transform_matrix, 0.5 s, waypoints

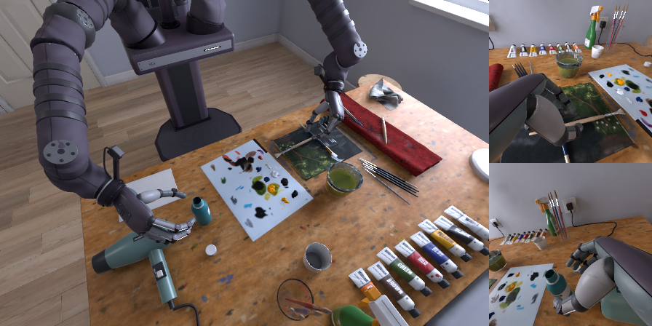R 826 -237 103, 5 78 -63, 100 -7 0, 63, tips 15 3 140, 21 80 141, 4 82 140, -12 79 136, -27 82 121. L 728 248 49, 0 -61 -79, -100 -1 0, 10, tips 15 -23 139, 15 -61 141, 7 -35 80, -9 -33 70, -22 -32 63. Camera 1102 -213 600, -53 27 -80, 47 88 -1
right matrix: 0.047 0.998 0.053 0.826 0.625 -0.070 0.777 -0.237 0.779 -0.003 -0.627 0.103; gripper: 0.063; thumb: 0.015 0.003 0.140; index: 0.021 0.080 0.141; middle: 0.004 0.082 0.140; ring: -0.012 0.079 0.136; little: -0.027 0.082 0.121
left matrix: 0.007 -1.000 0.001 0.728 -0.789 -0.006 -0.614 0.248 0.614 0.004 -0.789 0.049; gripper: 0.010; thumb: 0.015 -0.023 0.139; index: 0.015 -0.061 0.141; middle: 0.007 -0.035 0.080; ring: -0.009 -0.033 0.070; little: -0.022 -0.032 0.063

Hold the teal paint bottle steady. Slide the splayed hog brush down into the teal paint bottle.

right matrix: 0.047 0.997 0.053 0.828 0.625 -0.071 0.777 -0.210 0.779 -0.004 -0.627 0.072; gripper: 0.049; thumb: 0.015 0.011 0.139; index: 0.021 0.074 0.140; middle: 0.004 0.077 0.140; ring: -0.012 0.078 0.136; little: -0.027 0.081 0.121
left matrix: 0.007 -1.000 0.002 0.729 -0.789 -0.006 -0.614 0.247 0.614 0.003 -0.789 0.021; index: 0.015 -0.061 0.140
